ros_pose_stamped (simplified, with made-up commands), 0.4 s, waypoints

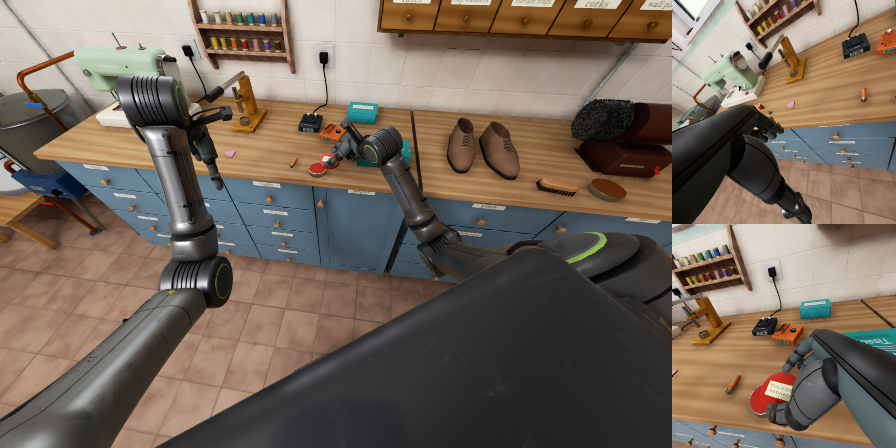R 715 -303 77, 47 52 -71, 75 -67 1, 36, tips 18 19 148, 18 91 149, 7 53 76, -12 51 69, -26 49 62. L 704 43 155, 0 0 -100, -100 0 0, 114, tips 18 13 147, 25 -124 148, 5 -124 149, -15 -125 145, -33 -123 122. Camera 124 -35 544, 55 -27 -79, -43 -90 0
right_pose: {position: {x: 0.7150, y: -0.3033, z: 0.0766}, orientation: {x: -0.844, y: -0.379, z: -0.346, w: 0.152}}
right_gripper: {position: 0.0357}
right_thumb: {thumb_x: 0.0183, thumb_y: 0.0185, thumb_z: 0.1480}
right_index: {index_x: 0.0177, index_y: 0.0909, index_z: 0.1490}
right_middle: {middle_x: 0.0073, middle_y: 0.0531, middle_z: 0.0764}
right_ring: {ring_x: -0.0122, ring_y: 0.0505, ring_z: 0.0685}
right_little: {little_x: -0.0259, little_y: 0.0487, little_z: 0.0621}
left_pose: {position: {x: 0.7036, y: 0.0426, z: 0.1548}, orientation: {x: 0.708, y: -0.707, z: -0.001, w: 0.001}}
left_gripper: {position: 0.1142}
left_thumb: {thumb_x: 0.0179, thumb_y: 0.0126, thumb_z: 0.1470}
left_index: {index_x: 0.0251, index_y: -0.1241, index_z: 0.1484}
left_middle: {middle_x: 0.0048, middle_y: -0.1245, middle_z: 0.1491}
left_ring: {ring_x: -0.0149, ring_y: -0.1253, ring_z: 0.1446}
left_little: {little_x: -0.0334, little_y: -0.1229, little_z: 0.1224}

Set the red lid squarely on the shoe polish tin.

right_pose: {position: {x: 0.7275, y: -0.2875, z: 0.0674}, orientation: {x: -0.846, y: -0.378, z: -0.343, w: 0.156}}
right_gripper: {position: 0.0207}
right_thumb: {thumb_x: 0.0189, thumb_y: 0.0263, thumb_z: 0.1470}
right_index: {index_x: 0.0182, index_y: 0.0848, index_z: 0.1482}
right_middle: {middle_x: 0.0073, middle_y: 0.0526, middle_z: 0.0770}
right_ring: {ring_x: -0.0125, ring_y: 0.0508, ring_z: 0.0683}
right_little: {little_x: -0.0252, little_y: 0.0480, little_z: 0.0622}
left_pose: {position: {x: 0.7035, y: 0.0427, z: 0.1549}, orientation: {x: 0.708, y: -0.707, z: -0.001, w: 0.001}}
